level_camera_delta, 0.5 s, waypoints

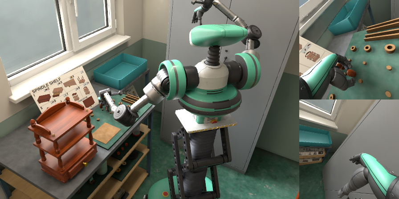R 335 541 1694, 0 100 0, -28 0 96, 96, tips 15 -12 123, 21 106 124, 4 106 125, -13 107 122, -28 104 102. L -264 1074 1434, 0 100 0, 27 0 -96, 34, tips 15 -22 124, 23 -71 125, 6 -71 125, -10 -40 66, -21 -39 60. Base. Camera 1112, 2 57 82, 100 -3 0

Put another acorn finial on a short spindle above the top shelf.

R500500500 L500503500500500500491t500495500i500504500m500505500l500500500
